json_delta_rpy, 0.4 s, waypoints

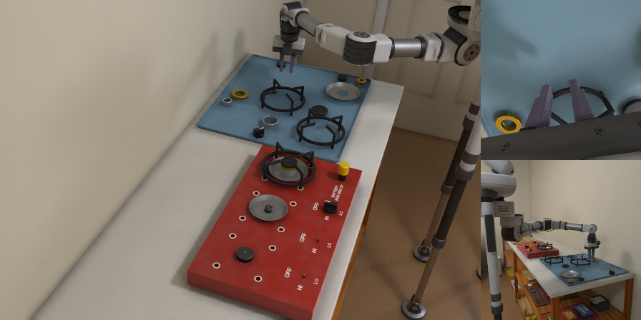R 810 -8 91, 0 1 -100, -99 -17 0, 26. Base. Camera 316 1848 1164, 26 -74 -62, -93 -36 4

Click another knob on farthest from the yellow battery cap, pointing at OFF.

{"arm": {"position": {"x": 64.3, "y": -155.6, "z": -24.1}, "rotation": {"roll": -0.3, "pitch": 0.1, "yaw": 14.5}}, "base": {"forward": -0.2, "left": 0.0, "turn_left": 0.0}}
